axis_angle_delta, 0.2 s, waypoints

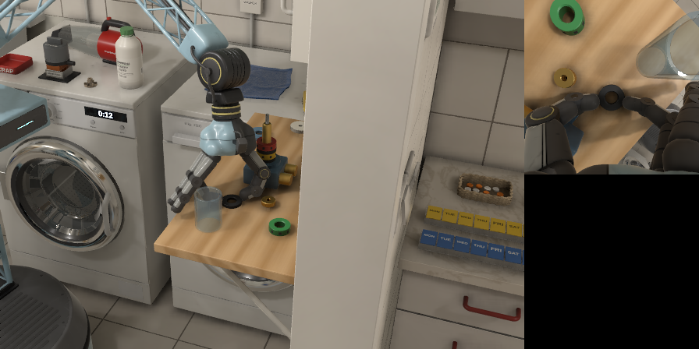R 820 110 976, 20 -23 -95, -68 -73 3, 35, tips 0 -31 157, 30 121 160, 0 28 159, -30 118 163. Base. Camera 1459 -909 1799, -41 74 -53, 87 50 2

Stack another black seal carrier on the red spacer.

position: 0.0 0.0 0.6; rotation: -0.85 0.52 -0.05 0.1; gripper: 2.0; thumb: 0.0 0.2 -0.1; index: 0.0 -0.7 0.6; middle: 0.0 -0.5 -0.1; ring: 0.0 0.1 -0.1
